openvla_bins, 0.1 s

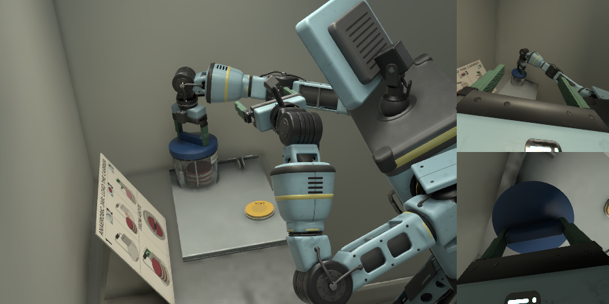R -117 -43 2121, 10 88 47, 78 22 -59, 100. L 80 -120 1473, -31 -35 88, 93 -29 21, 110. Base. Camera 1098, -10 -88 -46

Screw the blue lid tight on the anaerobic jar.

128 126 127 128 128 128 255 128 128 128 128 128 128 255 128 128 128
